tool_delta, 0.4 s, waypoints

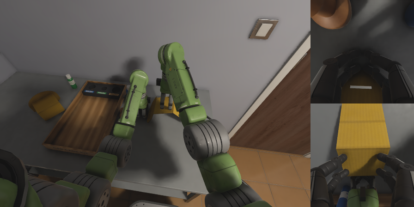R 58 530 463, 0 100 0, -15 0 -99, 60, tips 18 -38 147, 18 38 147, -18 38 147, -18 -38 146. L -72 657 483, 0 100 0, 15 0 99, 7, tips 18 11 146, 18 -12 146, -18 -12 146, -18 11 146. Base. Camera 672, 0 76 65, 100 0 0

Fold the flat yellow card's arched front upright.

R532500526501500500501t500500500i500500500m500499500r500500500 L500500500500500500501t501501500i500500500m500500500r500501501 B500500500
